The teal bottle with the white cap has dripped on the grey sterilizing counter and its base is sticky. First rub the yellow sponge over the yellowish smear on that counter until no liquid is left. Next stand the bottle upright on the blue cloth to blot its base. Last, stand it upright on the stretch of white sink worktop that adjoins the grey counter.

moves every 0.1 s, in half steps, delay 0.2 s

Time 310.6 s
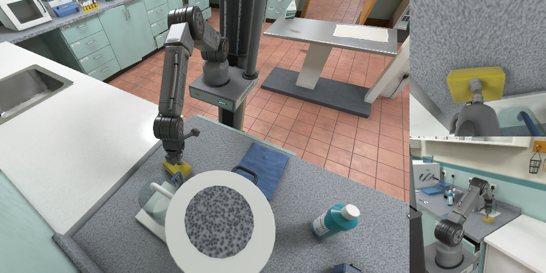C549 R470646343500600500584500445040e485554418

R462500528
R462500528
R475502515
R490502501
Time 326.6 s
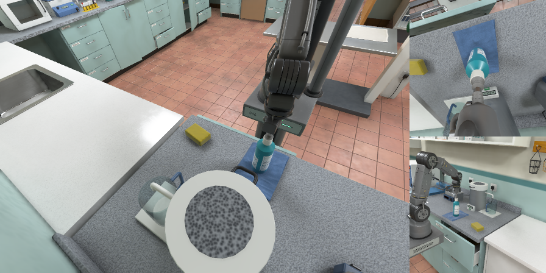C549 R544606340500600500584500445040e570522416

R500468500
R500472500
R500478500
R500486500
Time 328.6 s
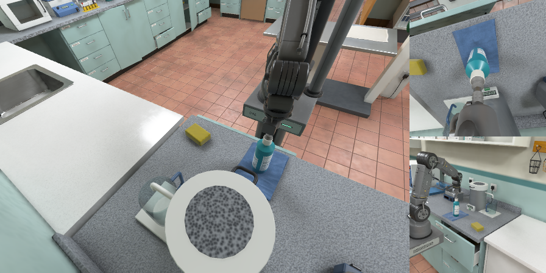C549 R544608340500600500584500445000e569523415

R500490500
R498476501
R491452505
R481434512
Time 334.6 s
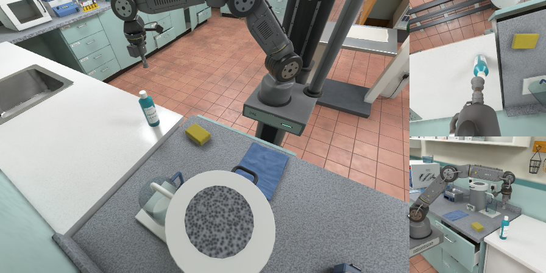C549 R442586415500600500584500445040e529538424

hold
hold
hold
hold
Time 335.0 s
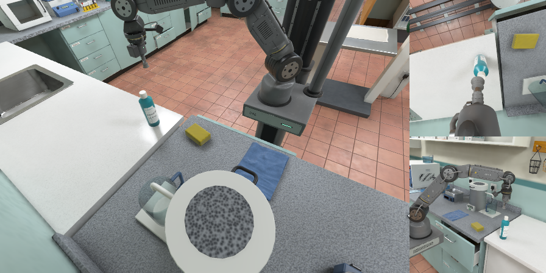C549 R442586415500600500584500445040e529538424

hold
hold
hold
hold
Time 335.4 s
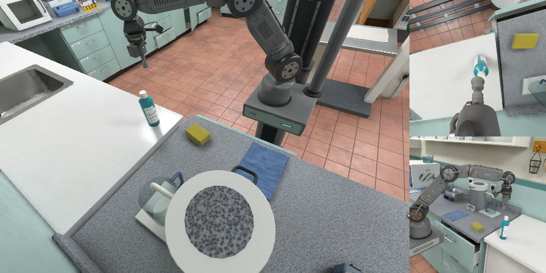C549 R442586415500600500584500445040e529538424

hold
hold
hold
hold
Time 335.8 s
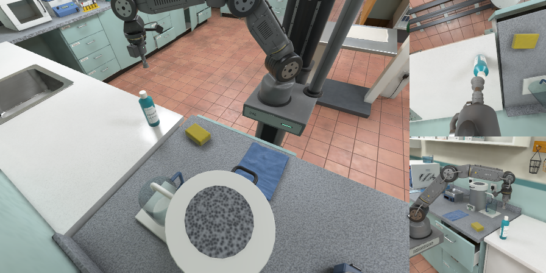C549 R442586415500600500584500445040e529538424

done
